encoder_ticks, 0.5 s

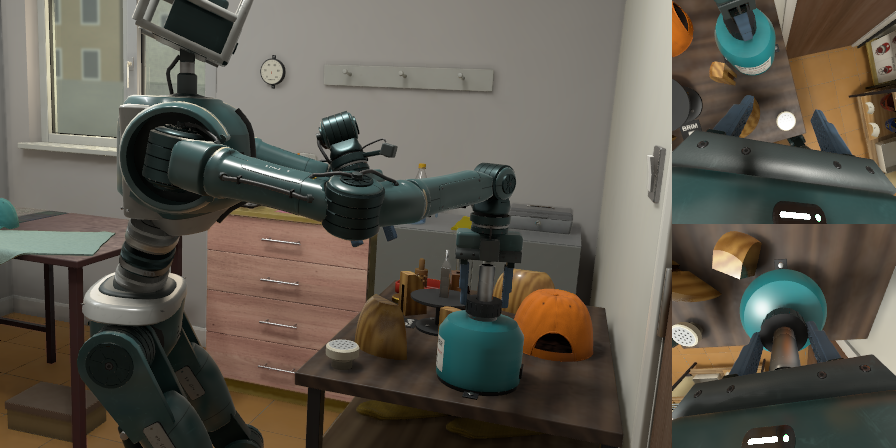R joints 79 27 -74 65 -104 96 138, 585 -191 951, 1 -1 -100, 98 -21 1, 60. L joints 73 -2 -67 104 -125 97 45, 388 -144 1047, 33 -36 -88, -74 -67 0, 81. Torso joints 405. Base. Camera 256 -1330 1284, 5 98 -18, 100 -4 5
2948,2351,1210,2790,860,3141,3624,60,2881,2024,1289,3235,630,3156,2565,81,405,0,0,2048

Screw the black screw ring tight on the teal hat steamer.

2940,2339,1227,2771,849,3155,3925,50,2881,2024,1289,3233,630,3156,2564,81,405,0,0,2048
